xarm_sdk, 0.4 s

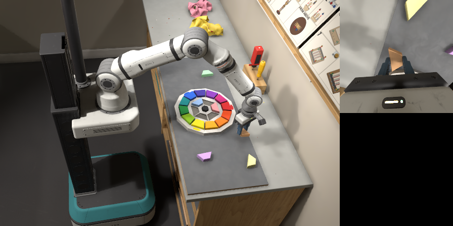R 652 -192 80, 0 -1 -100, -91 -42 1, 34. Base. Camera 26 -1119 1311, 18 65 -74, 98 -20 6
arm.set_servo_cartesian([651.6, -191.9, 79.7, 179.7, -0.6, -64.9])
arm.set_gripper_position(262)
base.move(0.0, 0.0, 0.0)

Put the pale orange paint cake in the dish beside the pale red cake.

arm.set_servo_cartesian([601.3, -112.5, 89.2, 180.0, -0.6, -109.0])
arm.set_gripper_position(0)
base.move(-0.1, 0.0, 0.0)
